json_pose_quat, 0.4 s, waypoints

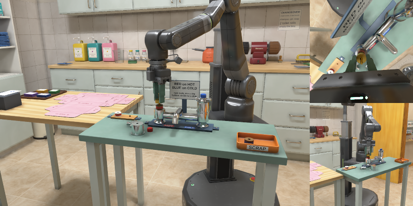R 307 -448 927, 0 1 -100, 92 38 0, 29. Camera 1239 -562 1175, -96 10 -27, 11 99 -3
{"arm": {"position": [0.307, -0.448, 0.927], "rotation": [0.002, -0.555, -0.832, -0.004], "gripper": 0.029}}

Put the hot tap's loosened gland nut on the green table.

{"arm": {"position": [0.306, -0.448, 0.951], "rotation": [0.002, -0.738, -0.675, -0.002], "gripper": 0.019}}
